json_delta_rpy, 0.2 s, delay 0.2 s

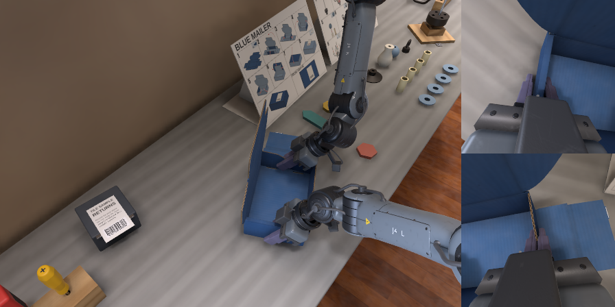R 335 -97 817, 62 0 -79, 1 -100 1, 6. L 329 138 812, 52 1 -85, 2 -100 0, 24. Base. Camera 321 584 1625, 16 -64 -75, -97 -24 -1

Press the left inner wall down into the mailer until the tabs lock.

{"right": {"grip": 0.00}, "left": {"grip": 0.31}}
